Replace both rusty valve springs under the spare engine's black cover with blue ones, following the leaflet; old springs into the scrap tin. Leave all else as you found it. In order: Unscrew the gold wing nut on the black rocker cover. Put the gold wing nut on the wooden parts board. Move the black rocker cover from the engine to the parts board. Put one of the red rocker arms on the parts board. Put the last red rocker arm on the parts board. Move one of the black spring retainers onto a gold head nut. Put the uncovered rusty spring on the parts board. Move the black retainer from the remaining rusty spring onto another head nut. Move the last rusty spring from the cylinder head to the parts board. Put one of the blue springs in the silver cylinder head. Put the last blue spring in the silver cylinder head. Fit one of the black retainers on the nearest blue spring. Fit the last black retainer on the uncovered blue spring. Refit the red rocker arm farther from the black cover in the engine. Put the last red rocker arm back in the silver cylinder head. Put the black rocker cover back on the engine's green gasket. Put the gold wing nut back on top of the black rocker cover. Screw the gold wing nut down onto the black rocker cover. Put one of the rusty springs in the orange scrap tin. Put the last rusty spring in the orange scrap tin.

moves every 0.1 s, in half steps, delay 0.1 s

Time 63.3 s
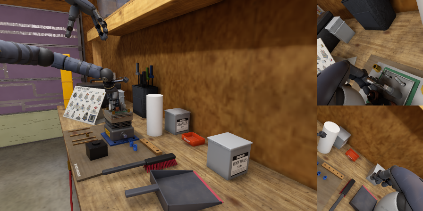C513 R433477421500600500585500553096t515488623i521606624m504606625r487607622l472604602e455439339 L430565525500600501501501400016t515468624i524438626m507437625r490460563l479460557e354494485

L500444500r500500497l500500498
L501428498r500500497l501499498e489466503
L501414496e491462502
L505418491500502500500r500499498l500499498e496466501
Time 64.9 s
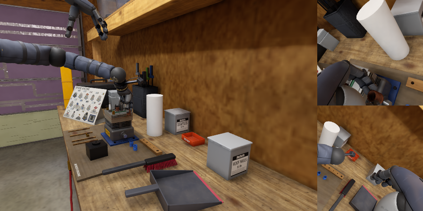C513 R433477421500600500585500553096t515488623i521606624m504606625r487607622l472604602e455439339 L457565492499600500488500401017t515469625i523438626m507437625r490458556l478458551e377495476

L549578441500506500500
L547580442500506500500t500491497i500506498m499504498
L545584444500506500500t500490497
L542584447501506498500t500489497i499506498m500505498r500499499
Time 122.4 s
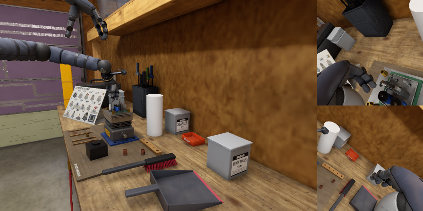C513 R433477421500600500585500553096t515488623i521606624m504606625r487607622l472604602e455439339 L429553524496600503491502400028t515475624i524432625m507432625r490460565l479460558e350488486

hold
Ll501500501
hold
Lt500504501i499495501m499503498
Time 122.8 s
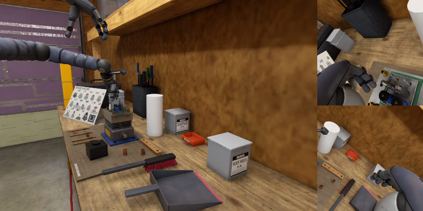C513 R433477421500600500585500553096t515488623i521606624m504606625r487607622l472604602e455439339 L429553524496600503490502401028t515475624i524432625m507432625r490460566l479461559e350487486

Lt500515502i497482502m499516486
Lt500528501i495473501m499524467
Lt501531498i494473498m500517462
Lt500522496i494481496m501507468
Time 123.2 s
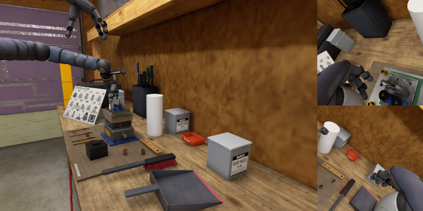C513 R433477421500600500585500553096t515488623i521606624m504606625r487607622l472604602e455439339 L429553524496600503490502401050t515496626i520408627m505454600r490460566l479461559e350487486

Lt500511497m501502485
Lm500502493
Lm500500496
hold
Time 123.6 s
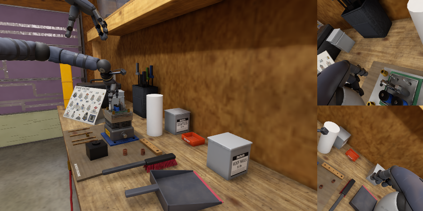C513 R433477421500600500585500553096t515488623i521606624m504606625r487607622l472604602e455439339 L429553524496600503490502401071t515512623i515395624m506458576r490460566l479461559e350487486

hold
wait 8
L499498498501506502500t500496501i500504501
L497496495503512505500t500485502i500515502
L489490487504520507500t500491502i500508502
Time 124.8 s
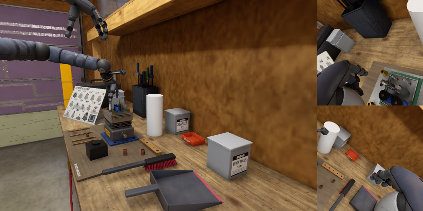C513 R433477421500600500585500553096t515488623i521606624m504606625r487607622l472604602e455439339 L429553524495600504487503401067t515510623i515398625m506457574r490460566l479461559e349487486

L479484478506526510500t500496500i500503500
L469480469507530512500t500497500i500503500
L461480460506532514500i500503500
L456488455506532514500t500496500i500504500e446488502
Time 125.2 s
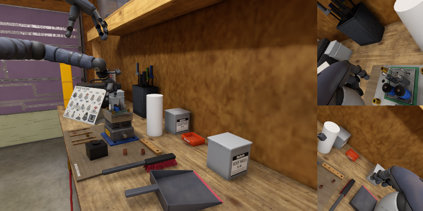C513 R433477421500600500585500553096t515488623i521606624m504606625r487607622l472604602e455439339 L425550520490599509470505405055t515501625i515406626m506457574r490460566l479461559e343486487

L454496450506534514500t500496500i500504500e446492500
L452510447506534514500t500499500i500501500e447496498
L452526449507534512500t500496500i500503500
L453548452505532512500t500490500i500510500m500500497r500500498l500500498
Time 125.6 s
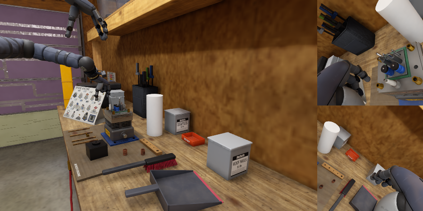C513 R433477421500600500585500553096t515488623i521606624m504606625r487607622l472604602e455439339 L415549510482597518447506416048t515497625i515410626m506457574r490460566l479461559e331484487

L455568454505532514500t500498500i500502500m501500500r499500500l500501500
L461586460505528514500t500504500i500496500m500500501r500500501
L469596469506524510500l500500501
L478602475504520507500e510526501
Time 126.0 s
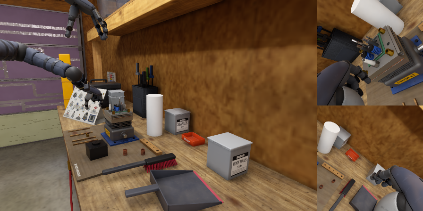C513 R433477421500600500585500553096t515488623i521606624m504606625r487607622l472604602e455439339 L405563500479594527428504431043t515493625i515413626m507457574r490460565l479461559e323488486

L484604481502518507500e522526502
L489606487503516505500e529534502
L490606491503514505500e537540500
L493596494503510505500
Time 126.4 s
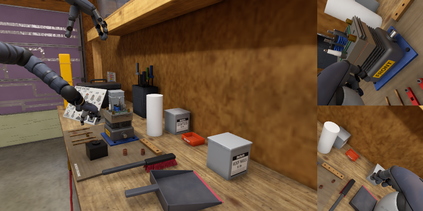C513 R433477421500600500585500553096t515488623i521606624m504606625r487607622l472604602e455439339 L401585496478592533419501441049t515497625i515410626m506457574r490460566l479461560e327495486

L497586495501508502500
L499566496502506501500
L499544498502504501500
L500520500500502500500
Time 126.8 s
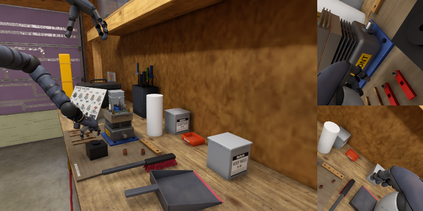C513 R433477421500600500585500553096t515488623i521606624m504606625r487607622l472604602e455439339 L400604495478591536415500447049t515497625i515410626m506457574r490460566l479461560e335504486

hold
hold
hold
hold
L499514502
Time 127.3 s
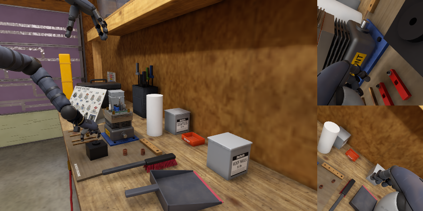C513 R433477421500600500585500553096t515488623i521606624m504606625r487607622l472604602e455439339 L400606495478591536415500447049t515497625i515410626m506457574r490460566l479461560e336505485

L499528502
L500534500e522516496
L500530500
L500518500
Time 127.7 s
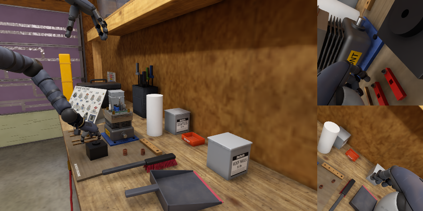C513 R433477421500600500585500553096t515488623i521606624m504606625r487607622l472604602e455439339 L400611496478591536415500447049t515497625i515410626m506457574r490460566l479461560e338507485

hold
hold
Lt500497500i500503500
Lt500491500i500509500m500500497r500500497l500500498
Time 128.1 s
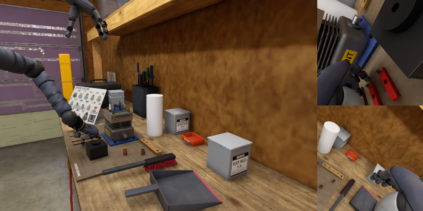C513 R433477421500600500585500553096t515488623i521606624m504606625r487607622l472604602e455439339 L400614496478591536415500447049t515497625i515410626m506457574r490460566l479461560e339509484

Lt500499500i500501500m501500500r499500500l501500500
Lt500497500i500503500m500500501l500500501
Lt500497500i500503500
Lt500498500i500503500
Lt500497500i500504500
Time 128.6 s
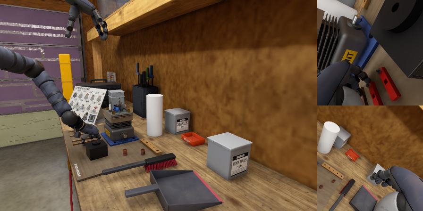C513 R433477421500600500585500553096t515488623i521606624m504606625r487607622l472604602e455439339 L400613496478591536415500447040t515491625i515416626m506457574r490460566l478461560e339509484

hold
Li500504500
Li501503500
Lt501493499i501507499m500500498r500500498l501500498
Lt501488499i501512499m500500497r501500497l501500497
L500498500t501489499i501511499m500500497
L500486500t501487499i501513499m500500497r500500497l501500497
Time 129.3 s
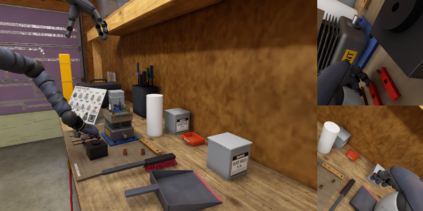C513 R433477421500600500585500553096t515488623i521606624m504606625r487607622l472604602e455439339 L400614496478591536415500447037t515490624i515419625m506456573r490460564l479461558e339509484

L500470500m500500497r500500497
L501450498t500488499m500500497r500500497l500500498
L500432500m500500497r500500497l500500498
L502414501e467454507
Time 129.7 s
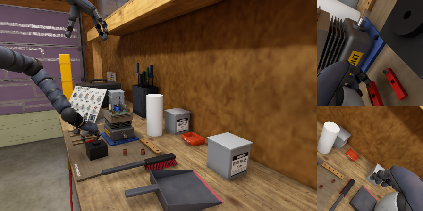C513 R433477421500600500585500553096t515488623i521606624m504606625r487607622l472604602e455439339 L400608496478591536415500447037t515489624i515419626m506456569r490460561l479461555e336505485

L504398501m500500497r500499497l500499498e461446506
L507392504
L512392508m500500497l500499498
L522394512m500499498r499499499
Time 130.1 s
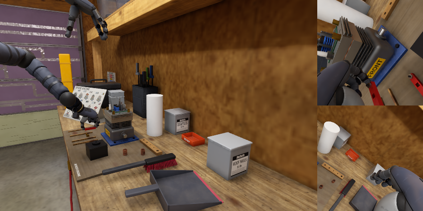C513 R433477421500600500585500553096t515488623i521606624m504606625r487607622l472604602e455438339 L401587496478591536415500447037t515489624i515419626m506456565r491459558l479460553e327495486

L528394518
Re500502500 L539400525e502464501
L548406530m500499499r500498499l500499499e516464502
L557412534e532468503
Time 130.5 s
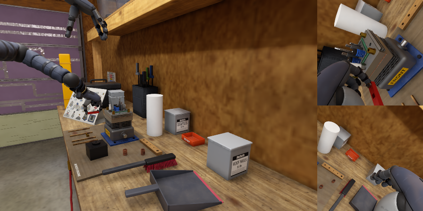C513 R433477421500600500585500553096t515488623i521606624m504606625r487607622l472604602e455439339 L406564500478591536415500447037t515489624i515419626m506455563r490459557l478459552e323488486

L565422541e543472503
L576436548e562472502
L581452553
L586474555
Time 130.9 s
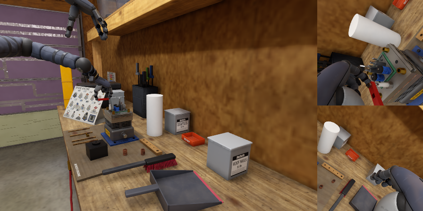C513 R433477421500600500585500553096t515488623i521606624m504606625r487607622l472604602e455439339 L420548509478591535415500447037t515489624i515419626m506455563r490457556l478458551e333481487

L585496554
L569518544
L546536529
L523542515
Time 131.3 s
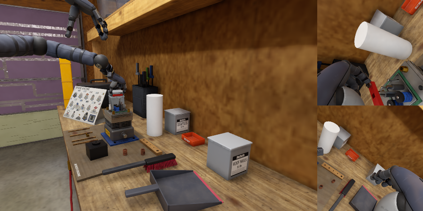C513 R433477421500600500585500553096t515488623i521606624m504606625r487607622l472604602e455439339 L438546520477591535415499447037t515489624i515419626m506455562r490457556l478458551e349481486

L505538505e515512498
L498524501
hold
hold
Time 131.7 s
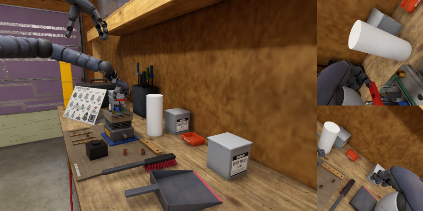C513 R433477421500600500585500553096t515488623i521606624m504606625r487607622l472604602e455439339 L441553522478591536415500447037t515489624i515419626m506455562r490457556l478458551e354484485

L501500498
hold
L501502498
L501504498
L501506498
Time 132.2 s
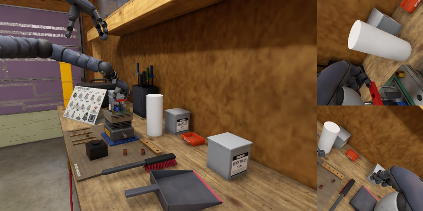C513 R433477421500600500585500553096t515488623i521606624m504606625r487607622l472604602e455439339 L441554522478591536415500447037t515489624i515419626m506455562r490457556l478458551e354484485

L500506500
L500506500
L500506500
hold
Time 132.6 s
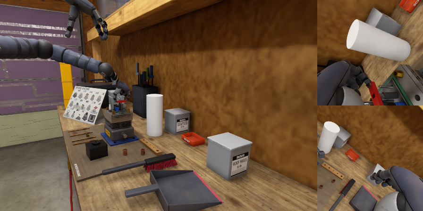C513 R433477421500600500585500553096t515488623i521606624m504606625r487607622l472604602e455439339 L441555522478591536415500447037t515489624i515419626m506455562r490457556l478458551e355485485

L501500498500502500500
hold
hold
hold
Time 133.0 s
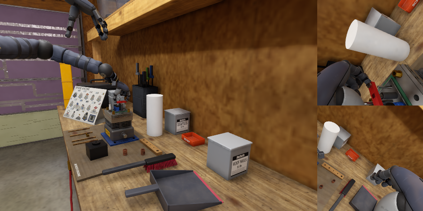C513 R433477421500600500585500553096t515488623i521606624m504606625r487607622l472604602e455439339 L441556522478591536415500448037t515489624i515419626m506455562r490457556l478458551e355485485

L500504500
L500510500
L501514498
L501514498
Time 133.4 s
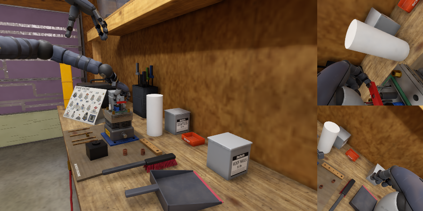C513 R433477421500600500585500553096t515488623i521606624m504606625r487607622l472604602e455439339 L441557522478591536414500448037t515489624i515419626m506455562r490457556l478458551e355485485

hold
L501502498
hold
hold
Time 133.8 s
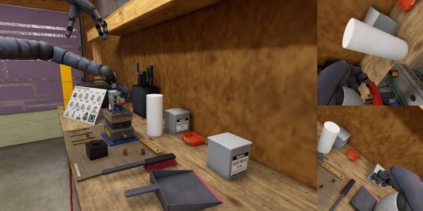C513 R433477421500600500585500553096t515488623i521606624m504606625r487607622l472604602e455439339 L441559522478591536415500448037t514489624i515419626m506455562r490457556l478458551e355486485

Lt501494500i501506500
L501496498t500501500i500501500
Lt500502500i500499500
L500494500t500503500i500497500
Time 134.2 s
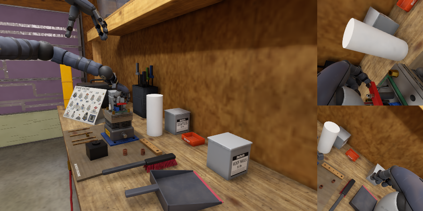C513 R433477421500600500585500553096t515488623i521606624m504606625r487607622l472604602e455439339 L441559522478591536414500448039t514490624i515419626m506455562r490457556l478458551e355486485

L498482499t500503500i500496500
L497470497t500506500i500492500m500501503r500501502l500501501
L486462490495498496500t500504500m500501506r500500504l501502505
L475460479488500492500t501502500r500501503l500501504
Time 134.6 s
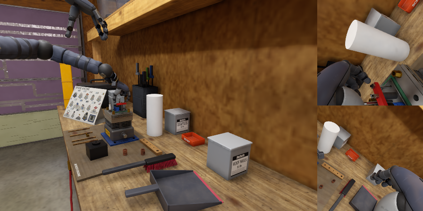C513 R433477421500600500585500553096t515488623i521606624m504606625r487607622l472604602e455439339 L441555521478591536414500448045t514494624i515413626m506455563r490457556l478459551e354485485

L453470458484500489500m500500506r500502506l501502504e435486509
L435488441482500489500m500500505l501501504e415492508
L427512432482498489500m500501505r500499503l501501504e410506504
L428530430482498491500r500500502e415512499
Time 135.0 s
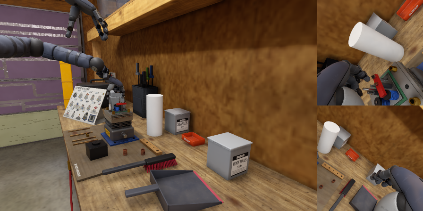C513 R433477421500600500585500553096t515488623i521606624m504606625r487607622l472604602e455439339 L432550513485595526415501448049t515496624i515410626m506456571r490460563l479461557e340482487

L431552433482500491500r500500502
L440564440484500491500
L446578448485500494500r500501501
L453586454487500494500
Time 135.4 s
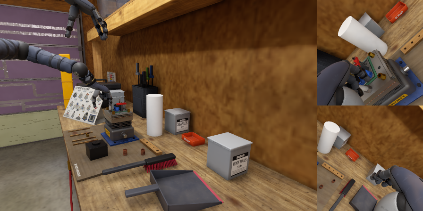C513 R433477421500600500585500553096t515488623i521606624m504606625r487607622l472604602e455439339 L417559499492599514415501447048t515496624i515410626m506457574r490459565l479461559e324487486

L459592462489500493500
L465598468491500493500
L474602474491500495500e508528500
L480604482491500495500e518532501
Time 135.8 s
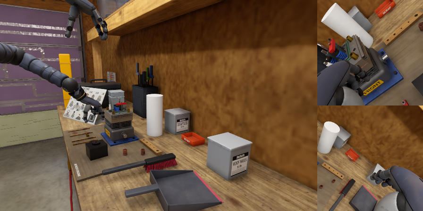C513 R433477421500600500585500553096t515488623i521606624m504606625r487607622l472604602e455439339 L408579490496600507415500447048t515496624i515410626m506457574r490460566l479461559e319493485

L489598489493500496500e523538500
L492590492495500496500e525540499
L495568495
L499544498499500498500
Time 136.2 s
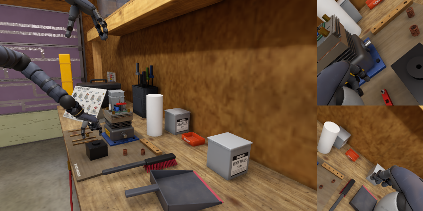C513 R433477421500600500585500553096t515488623i521606624m504606625r487607622l472604602e455439339 L406600487499600501415500447048t515496624i515410626m506457574r490460566l479461559e324501485

L500520500
hold
hold
L500500500
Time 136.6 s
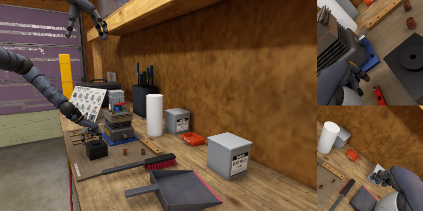C513 R433477421500600500585500553096t515488623i521606624m504606625r487607622l472604602e455439339 L405607486500600500415500447048t515496624i515410626m506457574r490460566l479461559e325505485

L500502500
L501514502
L503526503
L501532502
L500530500
